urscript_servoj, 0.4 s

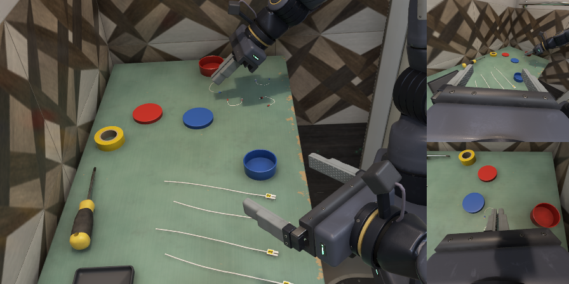R joints -21 6 -43 117 49 19 97, 494 -312 905, 71 17 -69, 24 -97 0, 4. L joints 3 -26 -12 137 70 48 66, 353 165 1052, 70 -69 -18, -70 -71 -2, 110. Torso joints 380. Camera 375 583 1493, 12 -75 -66, -99 -9 -8
servoj([-0.3622, 0.1123, -0.7460, 2.0487, 0.8486, 0.3367, 1.6872]) # right
rq_move(246) # right
servoj([0.0590, -0.4550, -0.2164, 2.3825, 1.2242, 0.8406, 1.1582]) # left
rq_move(0) # left
set_torso([0.380])

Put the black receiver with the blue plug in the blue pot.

servoj([-0.5260, 0.0072, -0.7056, 2.2157, 0.7522, 0.0145, 1.9380]) # right
rq_move(241) # right
